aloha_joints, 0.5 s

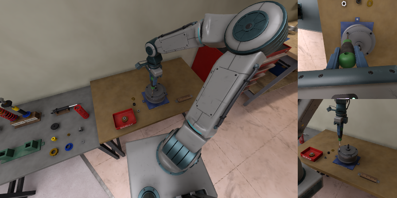R joints 57 32 72 119 -37 56 110, 470 3 270, 0 1 -100, 96 27 0, 31. Torso joints 596. Base. Head -12 55. Camera -8 135 796, 55 -12 -82, -22 -98 0
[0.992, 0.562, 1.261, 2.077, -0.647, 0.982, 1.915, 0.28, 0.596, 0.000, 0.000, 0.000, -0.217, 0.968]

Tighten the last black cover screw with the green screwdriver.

[0.814, 0.403, 0.982, 2.078, -0.425, 0.883, 2.814, 0.20, 0.597, 0.000, 0.000, 0.000, -0.216, 0.968]
